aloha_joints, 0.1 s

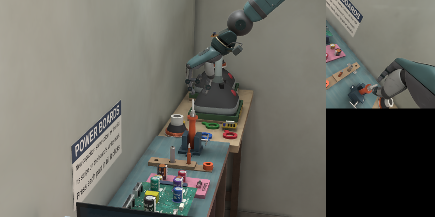R joints 16 13 120 10 -2, 554 -123 204, -1 -2 -100, 97 -24 0, 10, tips 15 29 125, 15 64 125, 7 44 75. Torso joints 533. Camera 935 1420 657, -17 -94 -31, -99 17 2
[0.272, 0.226, 2.101, 0.169, -0.033, 0.10, 0.015, 0.029, 0.125, 0.015, 0.064, 0.125, 0.007, 0.044, 0.075, 0.533]

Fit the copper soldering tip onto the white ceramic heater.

[0.222, 0.247, 2.097, 0.136, -0.101, 0.11, 0.015, 0.029, 0.125, 0.015, 0.065, 0.125, 0.007, 0.043, 0.074, 0.533]
